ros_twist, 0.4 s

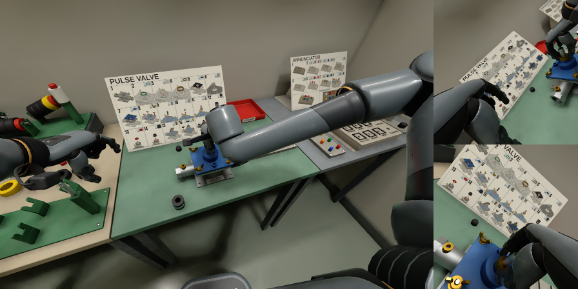R 514 -38 133, 4 -1 -100, 99 12 4, 23, tips 17 29 123, 25 68 124, 6 70 125, -14 43 56. L 418 242 219, 19 -5 -98, -95 24 -20, 46, tips 17 -4 124, 27 -89 125, 6 -44 75, -13 -40 66. Base. Head -8 45. Camera 131 -10 534, 70 -10 -71, -14 -99 0

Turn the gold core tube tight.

right_twist: {linear: {x: 0.003, y: 0.001, z: 0.000}, angular: {x: 0.10, y: -0.02, z: -2.02}}
right_gripper: {position: 0.009}
right_thumb: {thumb_x: 0.000, thumb_y: 0.000, thumb_z: 0.000}
right_index: {index_x: 0.000, index_y: 0.000, index_z: 0.000}
right_middle: {middle_x: 0.000, middle_y: 0.000, middle_z: 0.000}
right_ring: {ring_x: 0.000, ring_y: 0.000, ring_z: 0.000}
left_twist: {linear: {x: 0.000, y: 0.000, z: 0.000}, angular: {x: 0.00, y: 0.00, z: 0.00}}
left_gripper: {position: 0.046}
left_thumb: {thumb_x: 0.000, thumb_y: 0.000, thumb_z: 0.000}
left_index: {index_x: 0.000, index_y: 0.000, index_z: 0.000}
left_middle: {middle_x: 0.000, middle_y: 0.000, middle_z: 0.000}
left_ring: {ring_x: 0.000, ring_y: 0.000, ring_z: 0.000}
cmd_vel: {linear: {x: 0.000, y: 0.000}, angular: {z: 0.000}}
head: {pan: 0.00, tilt: 0.00}
